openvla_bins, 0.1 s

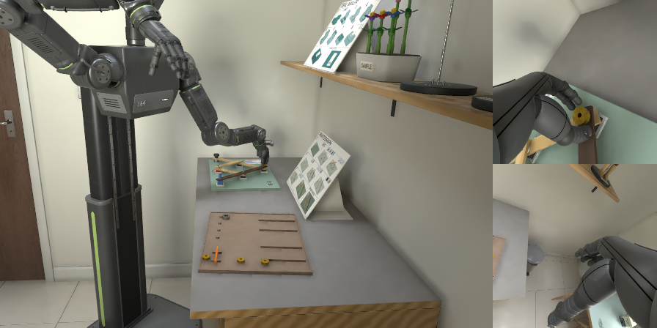R -181 -212 902, -3 95 30, 87 18 -46, 81, tips 13 -10 103, 18 89 104, 3 90 105, -11 90 102, -24 88 86. L 91 -5 1997, -2 96 29, -34 26 -90, 32, tips 13 -17 104, 20 -61 105, 5 -62 105, -8 -34 53, -18 -33 48. Base. Camera 657, 3 -95 -30

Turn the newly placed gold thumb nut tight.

128 128 128 128 128 128 255 128 128 128 128 128 128 128 128 128 128 128 128 128 128 128 128 127 128 129 90 115 102 128 128 128 128 128 128 128 128 128 128 128 128 128 128 128 128 128 128
